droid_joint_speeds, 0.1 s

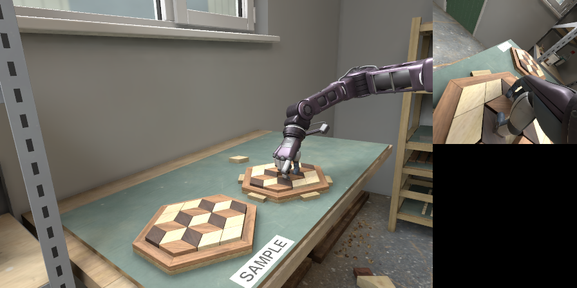R joints 81 53 -99 104 101 -42 -28, 467 -108 38, -5 2 -100, 33 94 1, 21, tips 13 16 91, 14 61 92, 5 38 52, -8 37 47, -18 35 43. Torso joints 590. Base. Camera 378 679 359, 36 -90 -26, -93 -36 -5

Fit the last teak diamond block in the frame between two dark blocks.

[-0.01, 0.00, 0.00, -0.01, 0.01, 0.00, -0.01, 0.93, 0.000, -0.018, 0.008, -0.005, 0.016, 0.010, 0.000, 0.000, 0.000, 0.000, 0.000, 0.000, 0.000, 0.000, 0.000, 0.000, 0.000, 0.000, 0.00]
